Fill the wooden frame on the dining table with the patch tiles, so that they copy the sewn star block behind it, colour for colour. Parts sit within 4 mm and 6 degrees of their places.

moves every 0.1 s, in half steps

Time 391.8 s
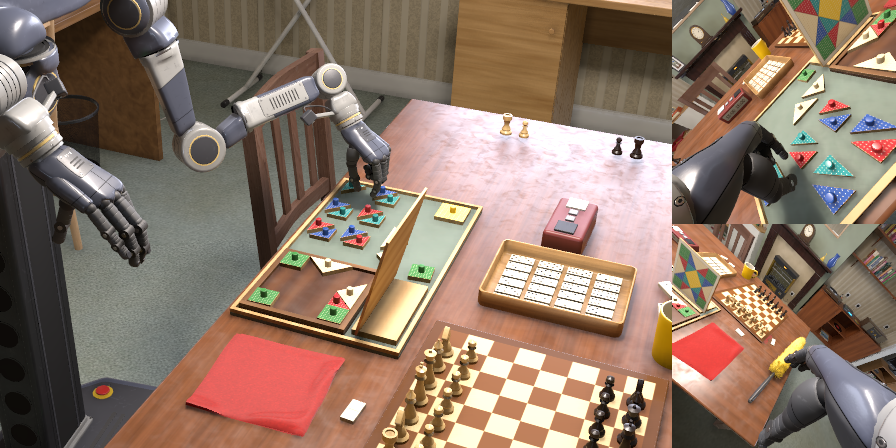C530 R427668516500600500597500475096t515488623i521606624m504606625r487607622l472604602e356678527 L523743698500600500420501560013t515473624i515433626m507456574r490460566l479461559e437714683

L549500582
L542508568502502501500
L531514551
L515510529
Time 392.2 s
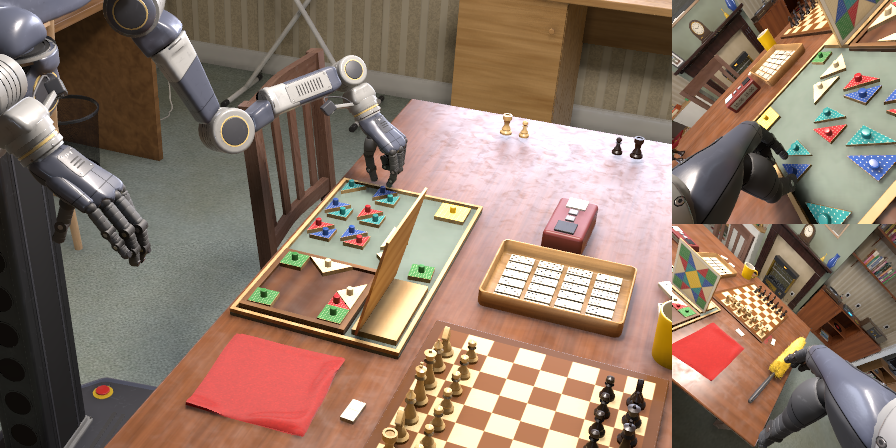C530 R427668516500600500597500475096t515488623i521606624m504606625r487607622l472604602e356678527 L531746711499600500421500561013t515473624i515433626m507456574r490460566l479461559e450708689

hold
hold
L498498499
hold
hold
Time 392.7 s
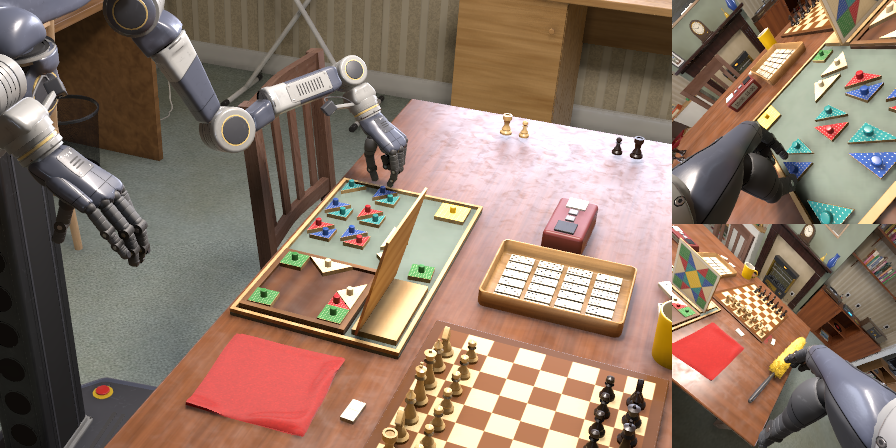C530 R427668516500600500597500475096t515488623i521606624m504606625r487607622l472604602e356678527 L531746711500600500421500561013t515473624i515433626m507456574r490460566l479461559e450708689

L502510501t500495500i500507500
L502522501
L501522503i501507499
L499516502t500496500i501507499
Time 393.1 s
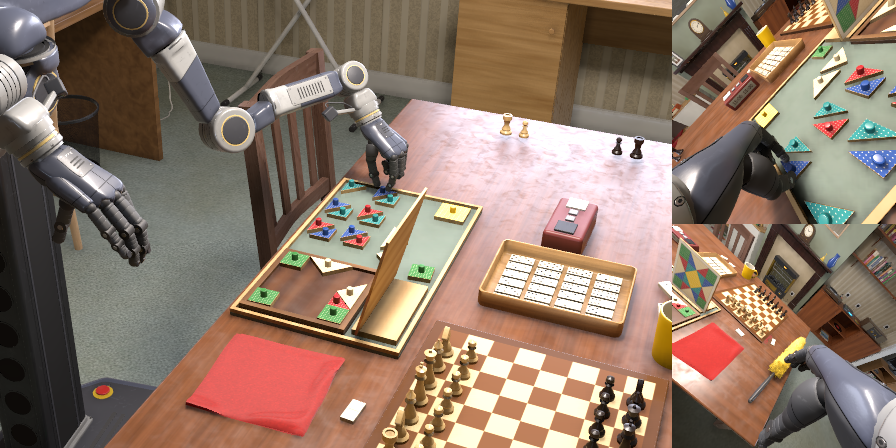C530 R427668516500600500597500475096t515488623i521606624m504606625r487607622l472604602e356678527 L532749711500600500421500561005t515469624i515440626m507456574r490460566l479461559e450708690

Lt500496500i501506500
Lt500496500
Lt500498499i500502499
L499500502t501494498i501505497m500500497r500500498l500500498
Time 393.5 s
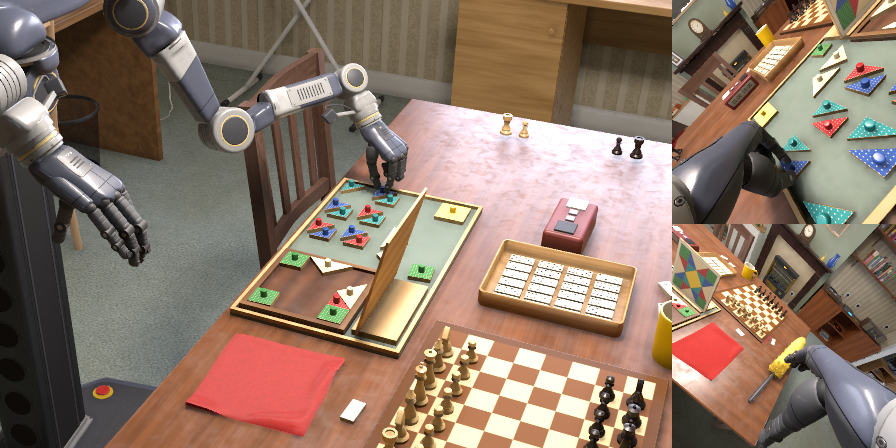C530 R427668516500600500597500475096t515488623i521606624m504606625r487607622l472604602e356678527 L532750711500600500421500561003t515467625i516443626m507456574r490460566l479461559e450708690

Lr500500497
Lt501492498i501508498m500500497l500500497
L499496502m500500497r500500497
L499484502m500500497r500500497l501500498
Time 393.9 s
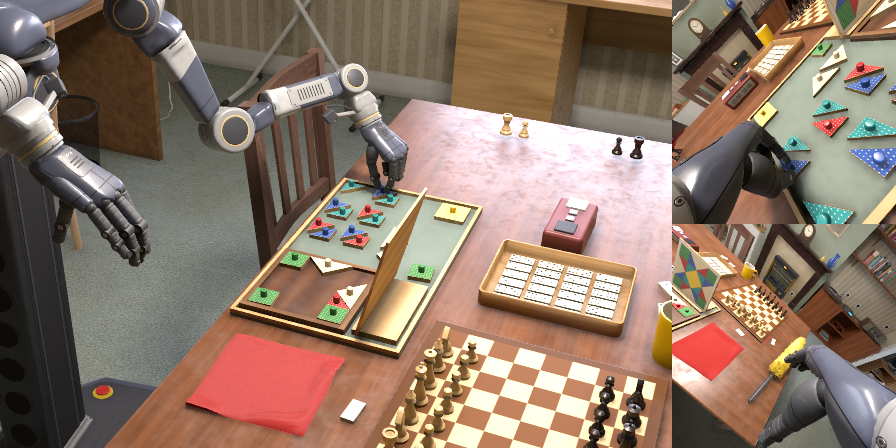C530 R427668516500600500597500475096t515488623i521606624m504606625r487607622l472604602e356678527 L532750711500600500421500561002t515466624i516443626m507456571r490460563l479461556e450708690

L498472499500498500500m500500497l500499498
L494464491500490500500m500500497r500499497l500499498
L487464480500480500500
L478470464500470500500m500500498l500499498
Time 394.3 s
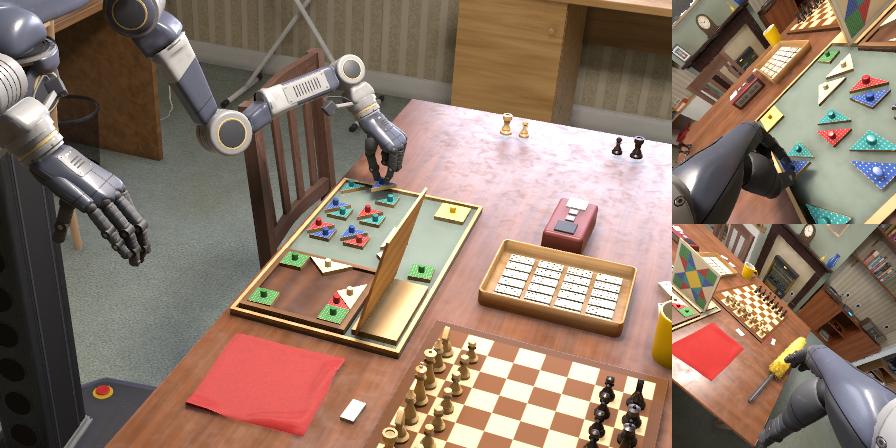C530 R427668516500600500597500475096t515488623i521606624m504606625r487607622l472604602e356678527 L531743709500600500416500555002t515466624i516444626m507456567r490459560l479460554e448709687

L472480451500464500500
L467490440500464500500r500499499
L466498435500464500500
L466500432500464500500
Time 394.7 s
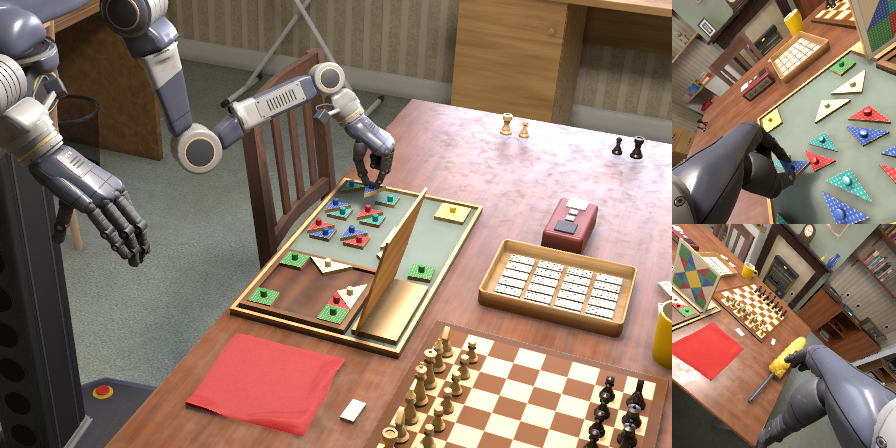C530 R427668516500600500597500475096t515488623i521606624m504606625r487607622l472604602e356678527 L524741696500600501405500530002t515466624i516444626m507456566r490458558l478459553e433715681

L466500432500464500500
L465500434500462500500
L465500434498462499500
L465498434498462499500
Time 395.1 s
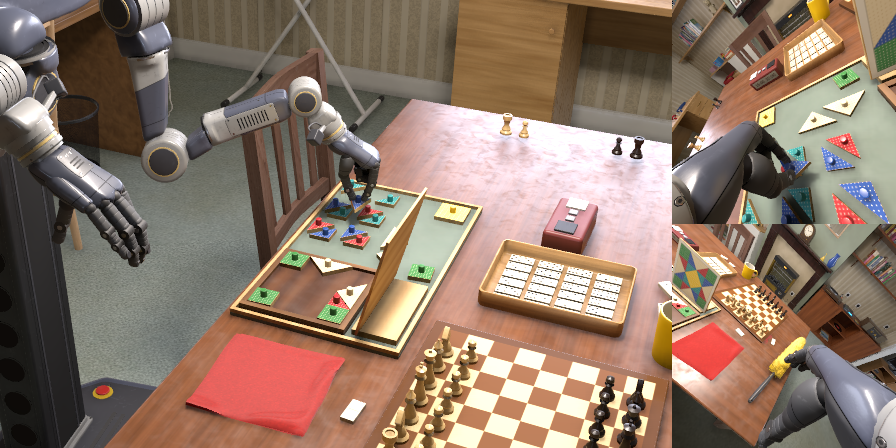C530 R427668516500600500597500475096t515488623i521606624m504606625r487607622l472604602e356678527 L517741681500600501400500502002t515466624i516444626m507456566r490458558l478459553e419719682

L465498434499462502500
L465500434499462502500
L466500435500464500500
L466500435500464500500
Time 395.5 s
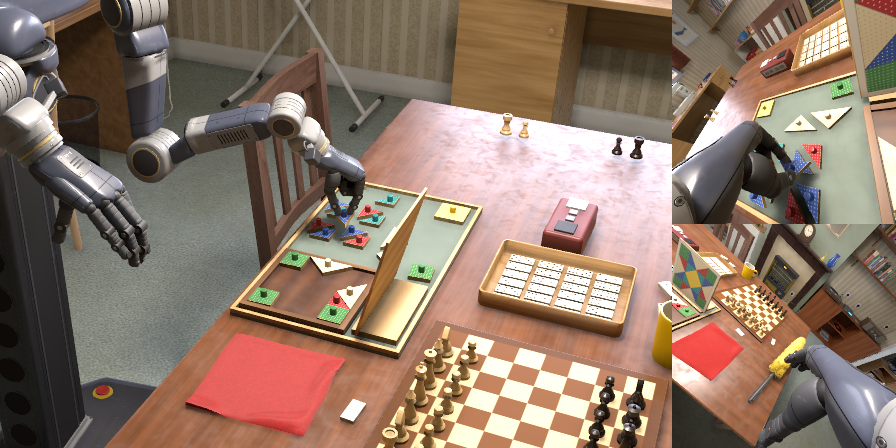C530 R427668516500600500597500475096t515488623i521606624m504606625r487607622l472604602e356678527 L510740668500600501403501478002t515466624i516444626m507456566r490458558l478459553e415719682

L465500434497462501500e504496472
L465500434497462501500
L465500434499464502500
L465498434500462500500
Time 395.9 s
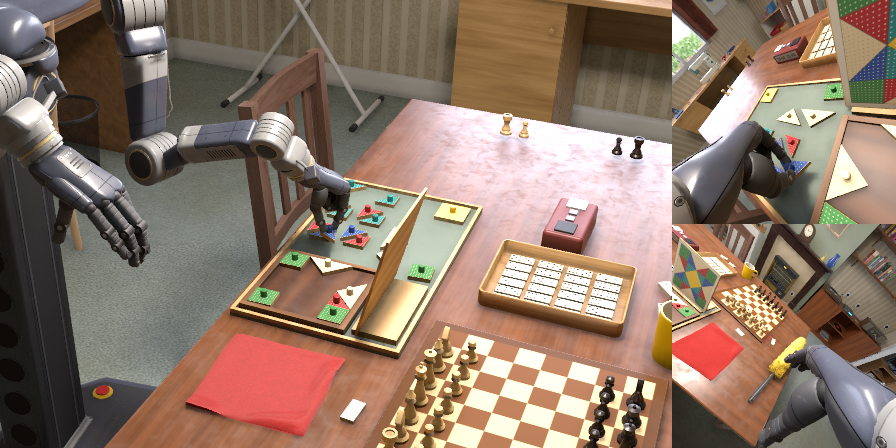C530 R427668516500600500597500475096t515488623i521606624m504606625r487607622l472604602e356678527 L502741651500600500414500448002t515466624i516444626m507456566r490458558l478459553e416718676

L465500434500462500500
L468500439499464502500
L471500445499464502500
L479504460500468500500
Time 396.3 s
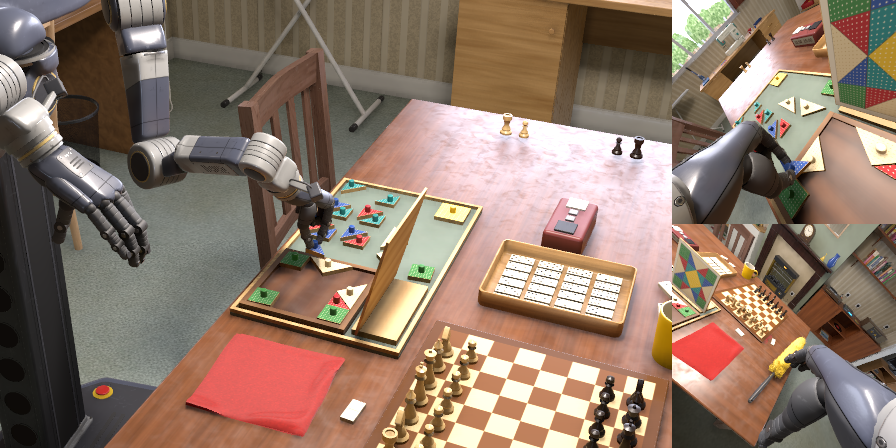C530 R427668516500600500597500475096t515488623i521606624m504606625r487607622l472604602e356678527 L496741638500600500430500429002t515466624i516444626m507456566r490458558l478459553e419715665

L486510474500476500500
L492518490499486502500
L497524501
L499516502
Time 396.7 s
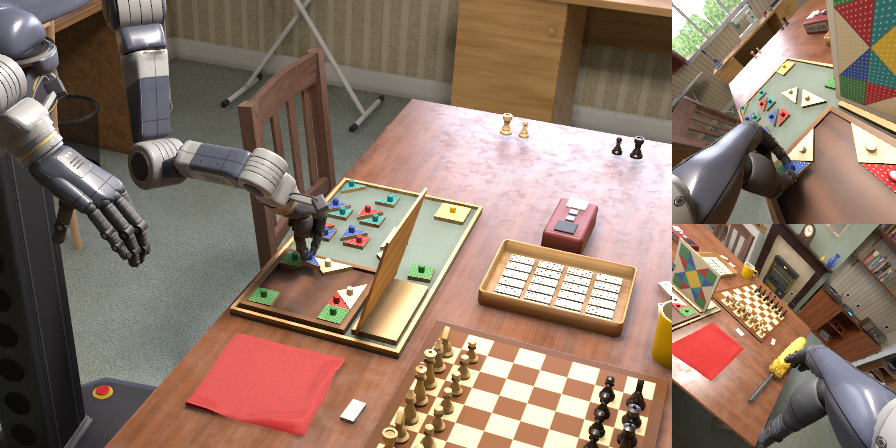C530 R427668516500600500597500475096t515488623i521606624m504606625r487607622l472604602e356678527 L493744633500600501442500419002t515466624i516444626m507456566r490458558l478459553e420713662

L499504502
hold
hold
L499500502503496499500
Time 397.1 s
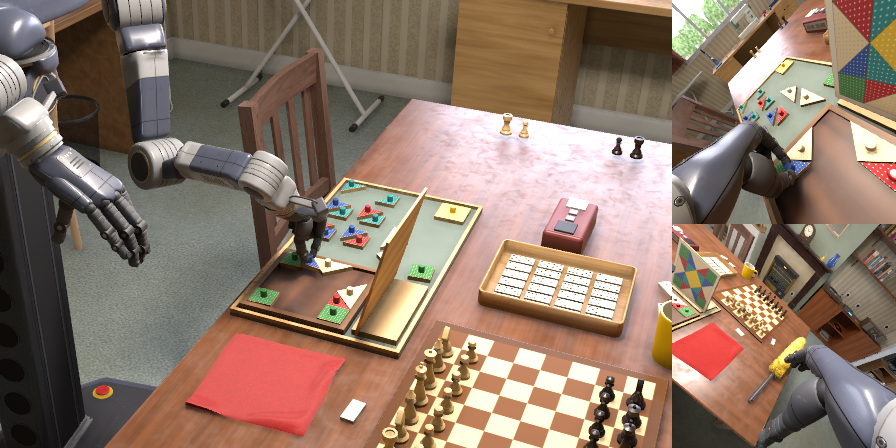C530 R427668516500600500597500475096t515488623i521606624m504606625r487607622l472604602e356678527 L493745633500600501442500419002t515466624i516444626m507456566r490458558l478459553e420713662

L501500503506490499500
L501504503507490497500
L499508504504494498500
L498510503
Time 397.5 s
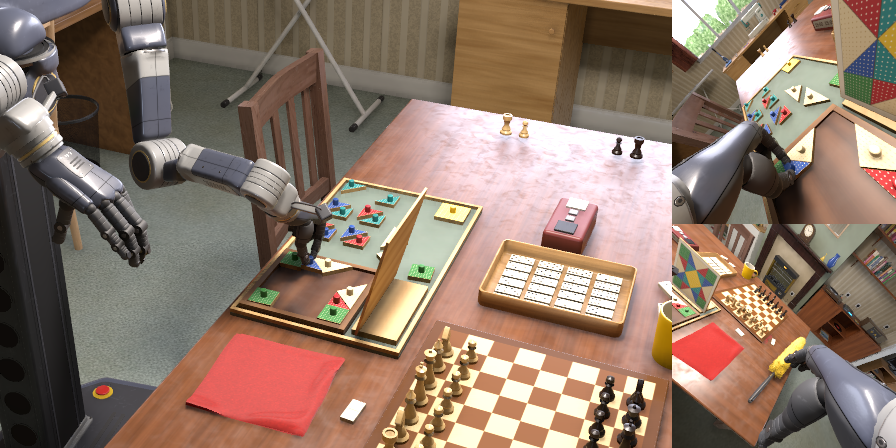C530 R427668516500600500597500475096t515488623i521606624m504606625r487607622l472604602e356678527 L493746634501600504447504415002t515466624i516444626m507456566r490458558l478459553e421712660

L498508506
L499508509
hold
hold
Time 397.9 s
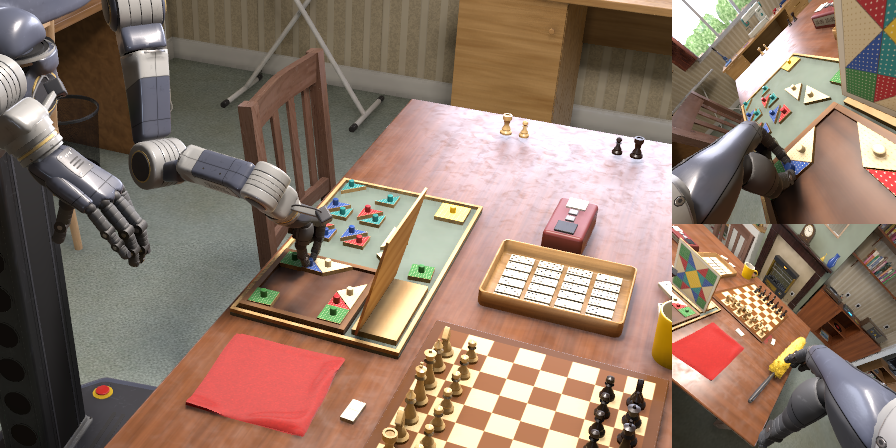C530 R427668516500600500597500475096t515488623i521606624m504606625r487607622l472604602e356678527 L493748635501600504447504415002t515466624i516444626m507456566r490458558l478459553e421713661

L499500502
hold
hold
Lt500495499i501506498
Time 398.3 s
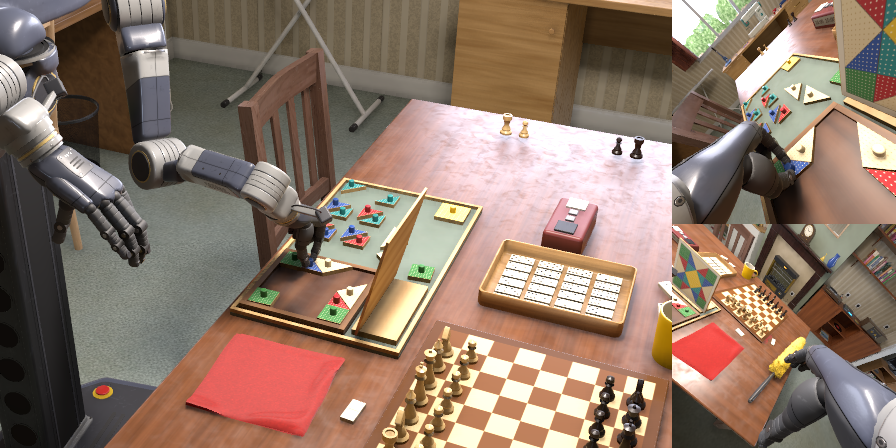C530 R427668516500600500597500475096t515488623i521606624m504606625r487607622l472604602e356678527 L493748634501600504447504415002t515466624i516444626m507456566r490458558l478459553e421713661

L499500502t500498499i500502499
Lt500501500i500499500
Lt500502500i500498500
L499498502t500503500i499497500
L498494503t500504500i499496500
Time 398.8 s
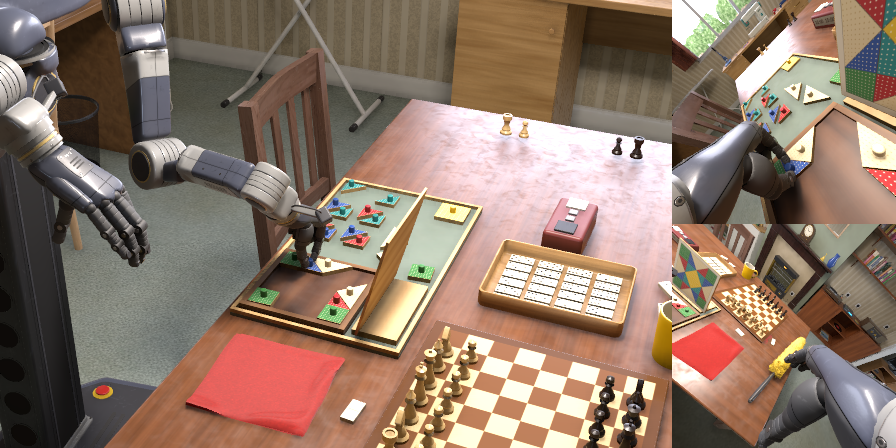C530 R427668516500600500597500475096t515488623i521606624m504606625r487607622l472604602e356678527 L493748634501600504447504415004t515468624i516442626m507456566r490458558l478459553e421713661

L498480503t500506500i499491500m500500502r500500502l500500502
L501472503500502500500t500503500m500499504
L511476509499508502500i500495500m500500504r500503504l501503504
L524488518499516502500m499499504r500502504l501502503
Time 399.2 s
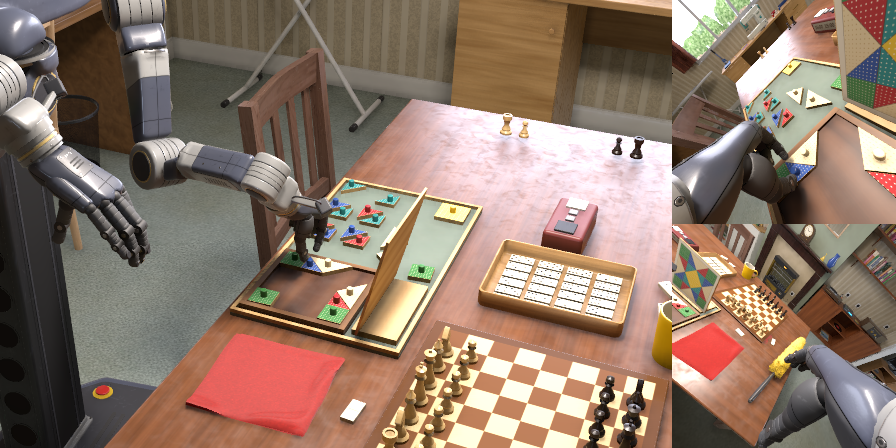C530 R427668516500600500597500475096t515488623i521606624m504606625r487607622l472604602e356678527 L494744635500600504444504417014t515473624i515434626m507456569r490459561l478459555e421713661

L543496533497524501500l500500503
L561500545497528501500m500500502r500500502l500500503
L573500553497530501500m500500502r500500502l500500502
L579500554497530501500
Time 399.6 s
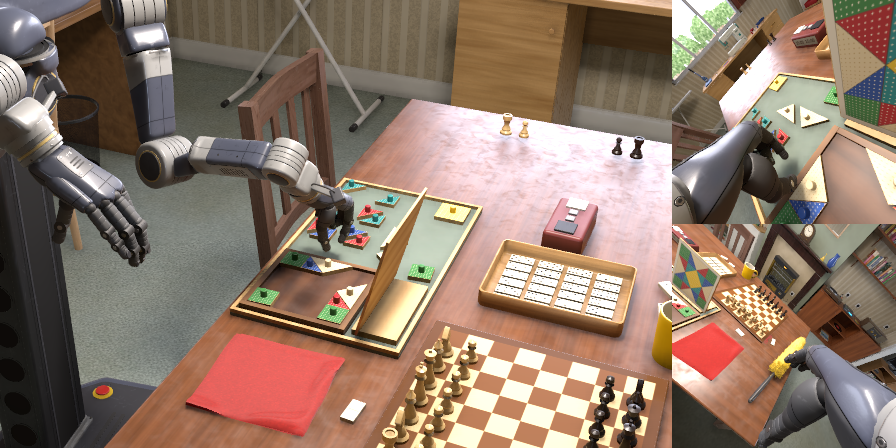C530 R427668516500600500597500475096t515488623i521606624m504606625r487607622l472604602e356678527 L507743644500600502429501430014t515473624i515433626m506456572r490461564l479461559e424714665

L581498555498530499500m500500502l500500501
L581498555498530499500m500501501r500499501
L580498557498532499500m500501501
L579500554498530499500
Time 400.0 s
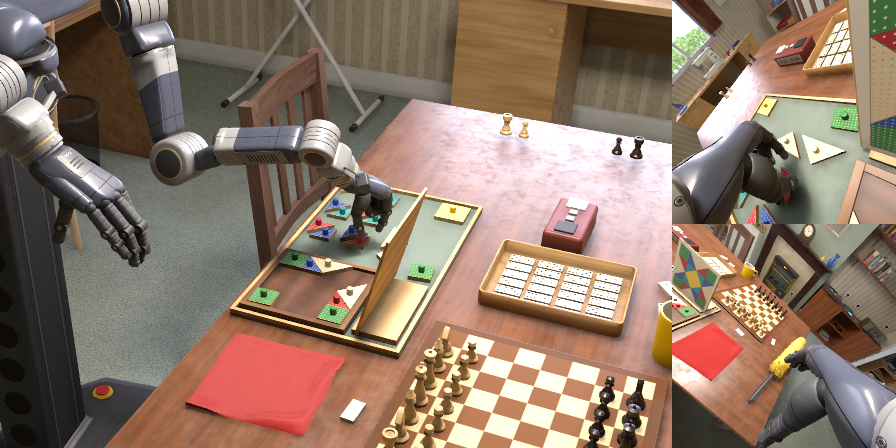C530 R427668516500600500597500475096t515488623i521606624m504606625r487607622l472604602e356678527 L525743656499600502415500448013t515473624i515433626m506456574r490460566l479461560e431713668

L566508546498526499500
L547514533497520498500
L526510519497512498500
hold
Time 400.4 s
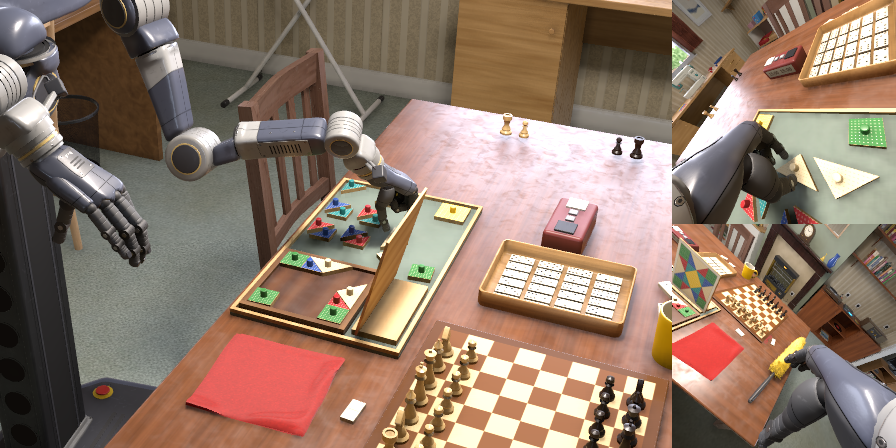C530 R427668516500600500597500475096t515488623i521606624m504606625r487607622l472604602e356678527 L536745663499600500408500461013t515473624i515433626m506456574r490460566l479461560e436711669

hold
L497500501
L499502502t500496500i500505500
L499512502t500495500i500506500
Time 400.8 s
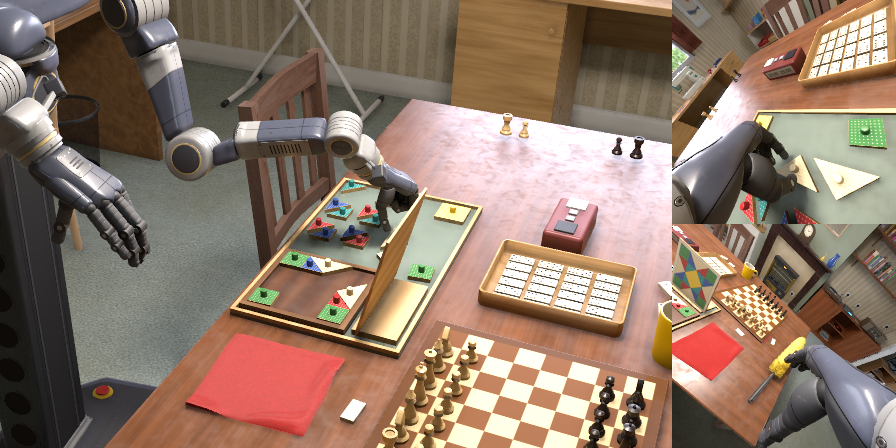C530 R427668516500600500597500475096t515488623i521606624m504606625r487607622l472604602e356678527 L536746663500600500408500462012t515473624i515434626m506456574r490460566l479461560e436712669

L501522503i500507500
L501522503t500496500i500507499
L499516502t500496500i501507500
Lt500496500i501506500
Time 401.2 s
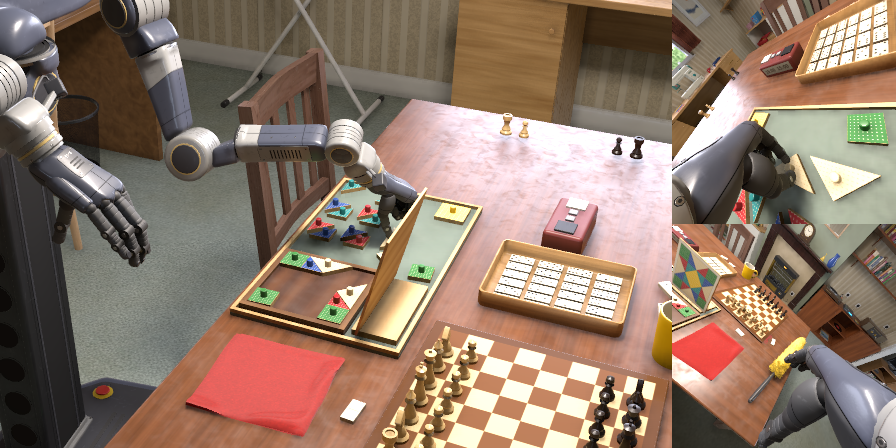C530 R427668516500600500597500475096t515488623i521606624m504606625r487607622l472604602e356678527 L536750663500600500408500462003t515467624i516442626m506456574r490460566l479461560e436712670

L499502502t500499500i500502500
Lt501495498i501506497m500500499r500500499l500500499
Lt501494498i501507497m500500497r500500497l501500497
Lt501491498i502509497
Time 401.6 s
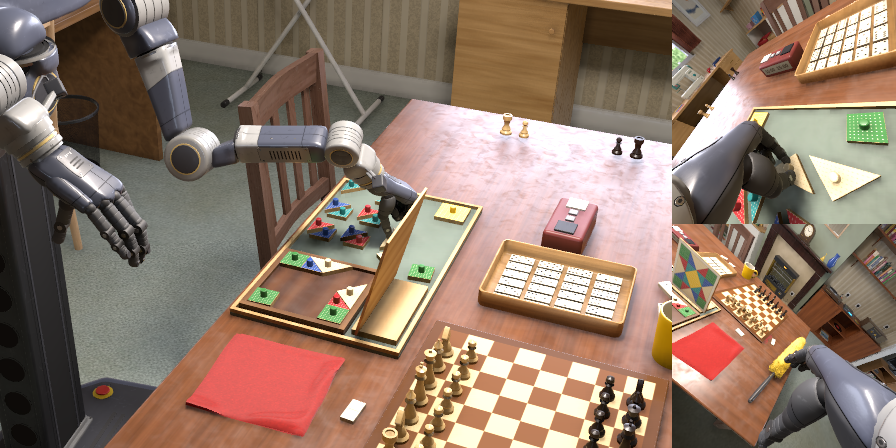C530 R427668516500600500597500475096t515488623i521606624m504606625r487607622l472604602e356678527 L536750663500600500408500462002t515467624i516443626m506456574r490460565l478461559e436712670

Li501508498m500500497r500500497
L498496503m500500497r500500497l500500498
L498486503m500500497l500500498
L497472501m500500497r500500497l500500498
